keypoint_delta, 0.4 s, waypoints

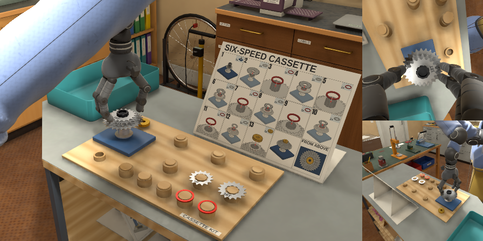R -161 571 1080, -1 100 -3, -84 -2 -54, 79, tips 0 -52 177, 15 50 178, -15 50 178. Base. Camera 691, 0 49 87, 100 -1 0

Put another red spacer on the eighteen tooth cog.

R539486436478500484524502519t500516487i500489492m500489492 B500500500
